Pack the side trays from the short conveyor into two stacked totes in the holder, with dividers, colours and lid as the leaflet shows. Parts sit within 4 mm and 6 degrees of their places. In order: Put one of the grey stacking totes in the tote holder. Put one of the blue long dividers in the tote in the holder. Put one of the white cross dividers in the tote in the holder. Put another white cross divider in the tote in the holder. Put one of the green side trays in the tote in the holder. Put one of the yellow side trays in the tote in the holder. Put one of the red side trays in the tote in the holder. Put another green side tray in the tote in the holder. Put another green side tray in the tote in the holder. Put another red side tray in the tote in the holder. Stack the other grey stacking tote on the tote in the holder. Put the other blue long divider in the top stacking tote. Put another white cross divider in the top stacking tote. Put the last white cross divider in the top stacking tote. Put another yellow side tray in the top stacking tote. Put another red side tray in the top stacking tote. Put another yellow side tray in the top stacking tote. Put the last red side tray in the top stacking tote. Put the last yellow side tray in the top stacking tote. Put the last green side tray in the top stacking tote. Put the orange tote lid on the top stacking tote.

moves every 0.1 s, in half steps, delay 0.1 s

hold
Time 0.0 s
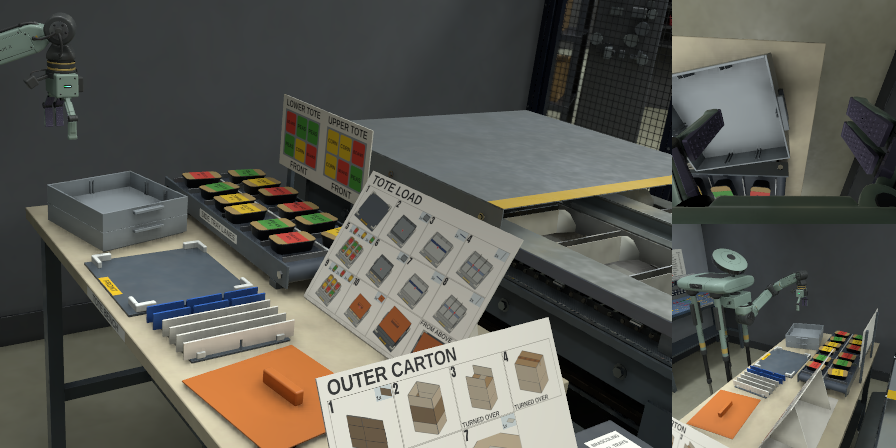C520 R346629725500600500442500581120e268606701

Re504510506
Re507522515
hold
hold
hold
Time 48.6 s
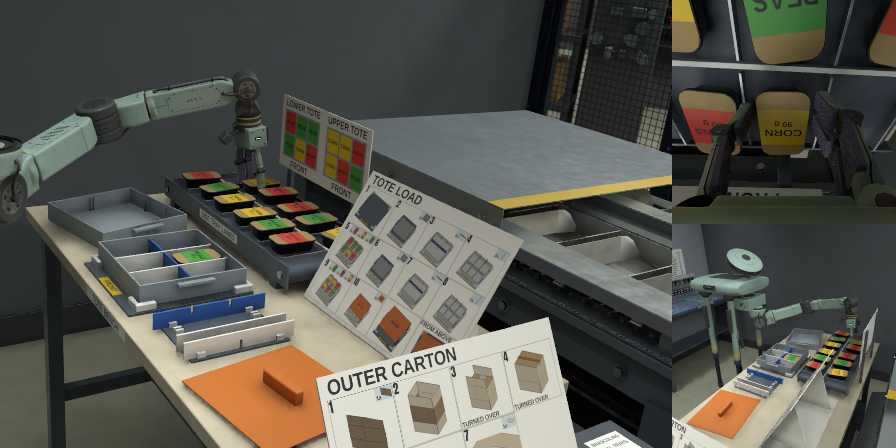C520 R459656753512599509441500581065e368620724

R500500500500500500489
hold
hold
hold
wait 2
R500488500
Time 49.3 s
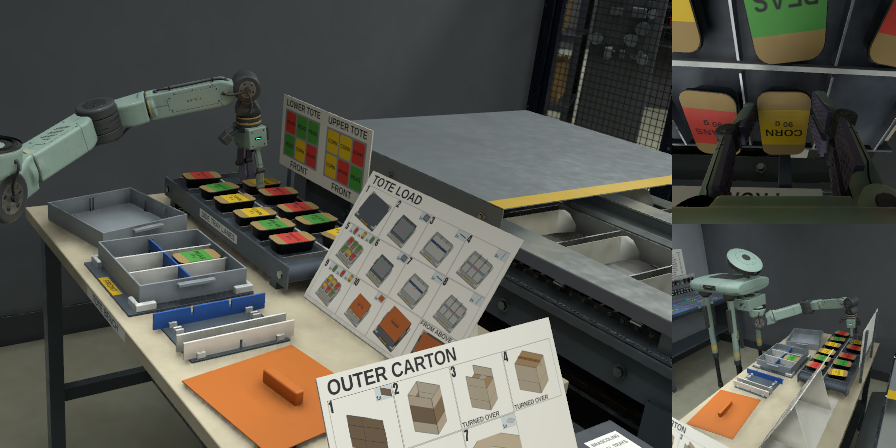C520 R459656753512599509441500581058e368620724

R500470500
R493450481e497468492
R480440452
R468448425498500502500
R461468405496502504500
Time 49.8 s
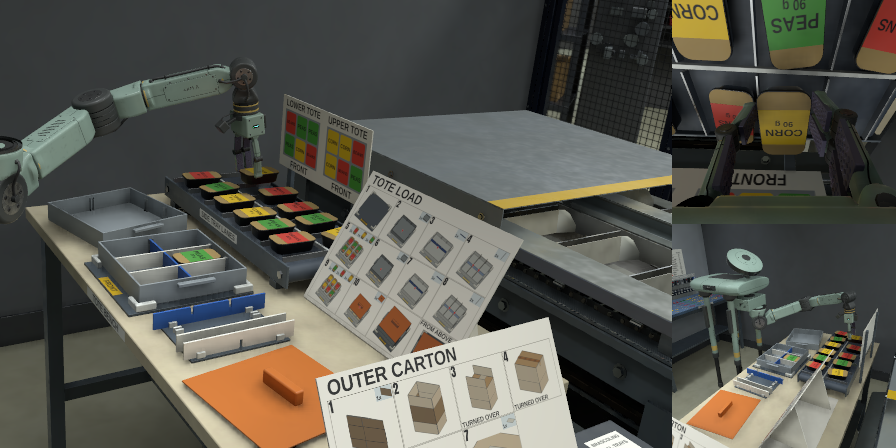C520 R457646747512599509441500581058e367614723

R458490394e455490513
R458500392496502504500e455492511
R456502394496502504500e467488505
R456502390496502506500e472492504
R456502390e478492502
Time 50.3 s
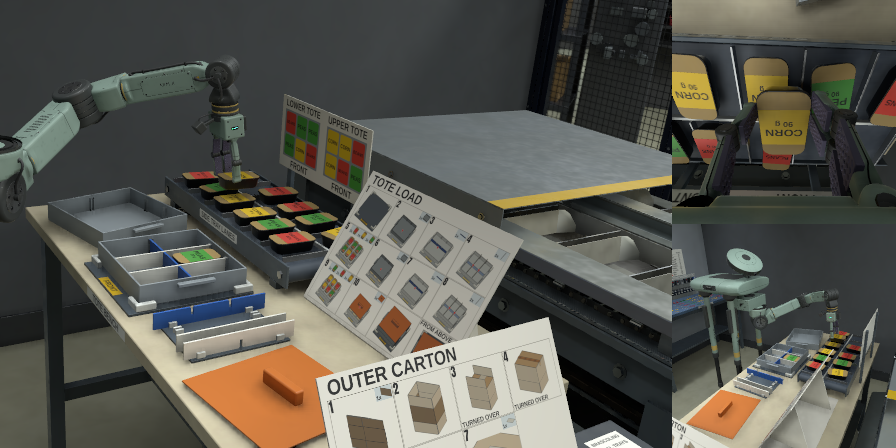C520 R446644720509599508442499582058e355611725

R456500392496500504500e484492501
R456502394494500506500e488492499
R458502392e496488496
R458502390496502504500e500486494
R456502392496502504500e505484492
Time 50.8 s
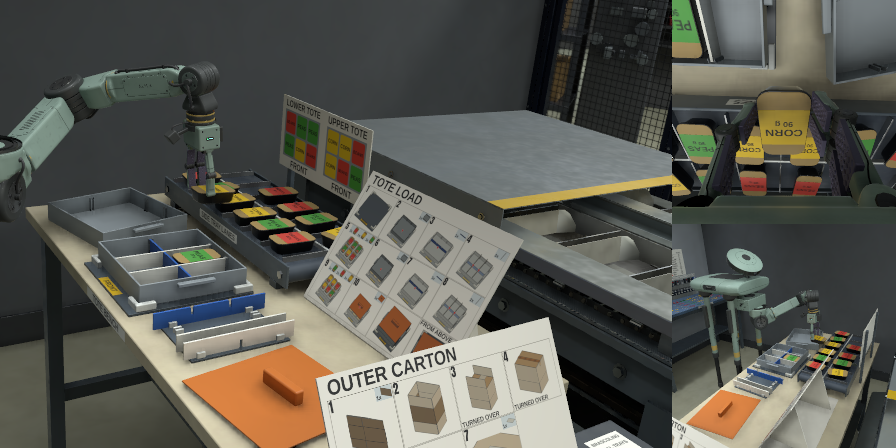C520 R434644692506600505443499582058e351608725

R456502392496502504500e511484491
R458502390496502504500e517480487
R458500390496502504500e523478484
R458500392496502506500e529482484
R456502390e551502486
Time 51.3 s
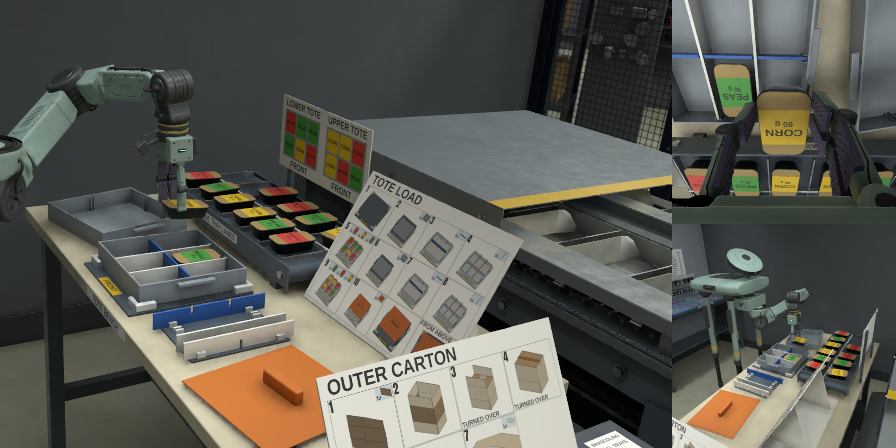C520 R424645667504600503444499583058e354603722

R456502390496500504500e558502482
R458508394496502504500e566508481
R460520397496502504500e572510476
R468532417e558510480
R482540450e533508489
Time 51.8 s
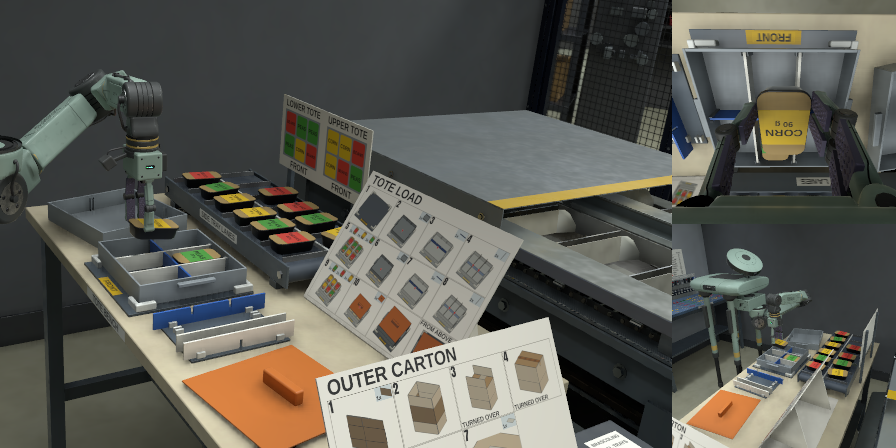C520 R413647640501600501445499583058e369603717

R490534475496500502500e514508497
Re506508500
R500504498
hold
hold
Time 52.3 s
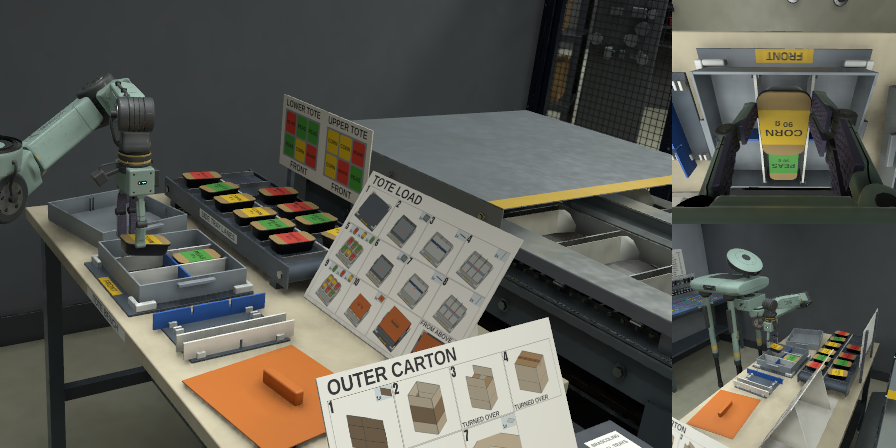C520 R410653633500600500445500583058e373604715

R500516500
R500536500
R500548500
R500550500
R500538500
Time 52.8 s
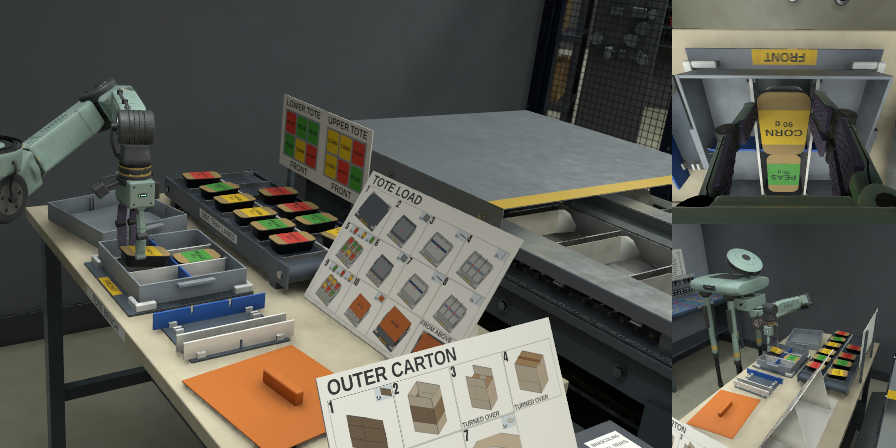C520 R410660633500600500445500583058e374607716

R500524500
R500510500
R500504500
hold
hold
R500502500500500500510
